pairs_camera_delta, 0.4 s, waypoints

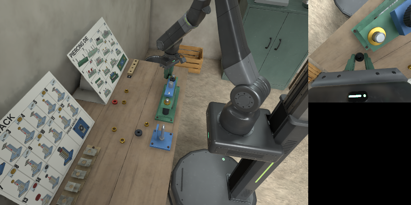R 78 -154 1186, -6 71 70, -70 47 -54, 27. Base. Camera 775, 6 -71 -70

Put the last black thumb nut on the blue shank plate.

position x=-26 y=+1 z=-52 rotation rx=+1.9 ry=-21.6 rz=-21.4 grip=-9 | base forward=+0 left=+0 turn_left=+0.0
